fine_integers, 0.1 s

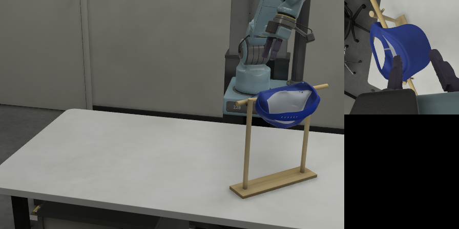R 672 101 404, 33 -25 -91, -85 -49 -17, 43. Base. Camera 2261 165 829, -90 -21 -37, -23 97 0
67232,10066,40433,25990,-15574,6453,4302,0,0,0

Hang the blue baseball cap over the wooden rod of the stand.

63425,6769,41074,25990,-15554,6386,5188,-9,-27,0
